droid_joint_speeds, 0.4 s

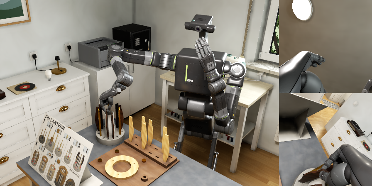R joints 117 65 -121 110 -117 97 -64, 436 -434 1080, 1 -2 -100, 29 -96 3, 0, tips 15 39 124, 16 56 125, 6 45 63, -10 42 56, -22 42 51. L joints 29 -2 -18 136 -60 25 -168, 220 38 1453, -58 -62 53, -64 -4 -76, 96, tips 15 12 123, 21 -106 124, 4 -106 125, -13 -107 122, -28 -104 102. Torso joints 381. Base. Camera 1669 295 1885, -83 -35 -44, -39 92 0

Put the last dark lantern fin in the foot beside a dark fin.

[0.04, 0.00, -0.07, 0.01, 0.00, -0.03, 0.02, 1.00, 0.000, 0.000, 0.000, 0.000, 0.000, 0.000, 0.000, 0.000, 0.000, 0.000, 0.000, 0.000, 0.000, 0.000, 0.000, 0.00, 0.00, 0.00, 0.00, 0.00, 0.00, 0.00, 0.00, 0.000, 0.000, 0.000, 0.000, 0.000, 0.000, 0.000, 0.000, 0.000, 0.000, 0.000, 0.000, 0.000, 0.000, 0.000, 0.000, 0.000, 0.000, 0.000]
